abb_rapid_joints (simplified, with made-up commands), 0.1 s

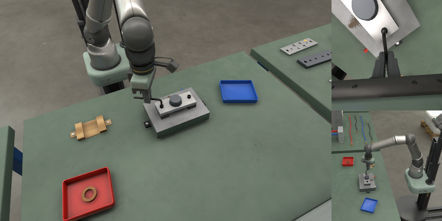R joints -42 27 -46 92 20 69 115, 553 76 968, 1 0 -100, 84 -54 1, 5. Torso joints 406. Camera 990 -27 1443, -59 22 -77, 39 92 -4
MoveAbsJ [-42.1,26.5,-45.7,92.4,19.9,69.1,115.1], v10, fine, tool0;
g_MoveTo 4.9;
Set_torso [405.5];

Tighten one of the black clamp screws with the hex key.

MoveAbsJ [-44.5,26.2,-47.8,93.5,20.2,69.5,123.7], v100, fine, tool0;
g_MoveTo 0.3;
